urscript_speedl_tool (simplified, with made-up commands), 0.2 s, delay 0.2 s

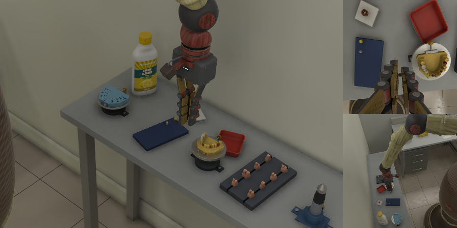R 85 843 1044, 0 100 1, 72 0 -70, 5. Camera 947, 3 63 78, 100 -5 0

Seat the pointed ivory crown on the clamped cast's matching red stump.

speedl(in_tool([-0.026, 0.043, -0.016, -0.02, -0.01, -1.26]), a=5)
rq_move(251)
